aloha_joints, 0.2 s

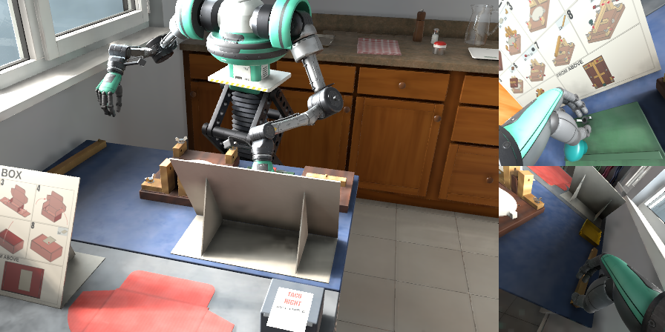R joints -18 49 18 128 50 -68 7, 398 -331 906, 0 0 -100, 98 20 0, 28, tips 15 25 125, 24 68 125, 6 68 125, -10 41 66, -21 39 60. L joints 14 34 -16 93 7 -68 52, 520 351 775, 0 0 -100, -85 -52 0, 22, tips 15 -28 124, 24 -65 125, 6 -66 126, -10 -40 66, -21 -40 59. Torso joints 293. Base. Camera 1572 940 1542, -76 -45 -46, -51 86 0
[0.244, 0.598, -0.283, 1.628, 0.127, -1.191, 0.901, 0.23, 0.015, -0.028, 0.124, 0.024, -0.065, 0.125, 0.006, -0.066, 0.126, -0.010, -0.040, 0.066, -0.021, -0.040, 0.059, -0.316, 0.858, 0.313, 2.240, 0.869, -1.194, 0.129, 0.29, 0.015, 0.025, 0.125, 0.024, 0.068, 0.125, 0.006, 0.068, 0.125, -0.010, 0.041, 0.066, -0.021, 0.039, 0.060, 0.293, 0.000, 0.000, 0.000]

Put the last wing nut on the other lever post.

[0.246, 0.592, -0.287, 1.613, 0.118, -1.177, 0.905, 0.23, 0.015, -0.028, 0.124, 0.024, -0.065, 0.125, 0.006, -0.066, 0.126, -0.010, -0.040, 0.066, -0.021, -0.040, 0.058, -0.313, 0.859, 0.310, 2.238, 0.869, -1.194, 0.130, 0.29, 0.015, 0.025, 0.125, 0.023, 0.068, 0.125, 0.006, 0.068, 0.125, -0.010, 0.041, 0.066, -0.021, 0.039, 0.060, 0.293, 0.000, 0.000, 0.000]
